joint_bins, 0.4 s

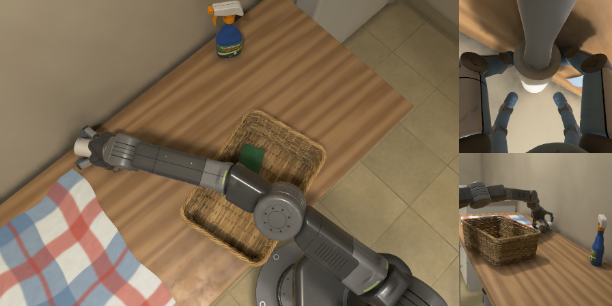R joints -49 79 55 33 117 -43 125, 396 754 43, 26 58 -77, -73 64 23, 80, tips 0 -43 147, 45 1 148, 0 53 147, -52 0 146. Camera 82 369 1048, 30 1 -95, 4 -100 0

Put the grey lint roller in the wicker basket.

128 128 128 128 128 128 128 104 128 132 127 128 128 128 128 128 128 128 128 128
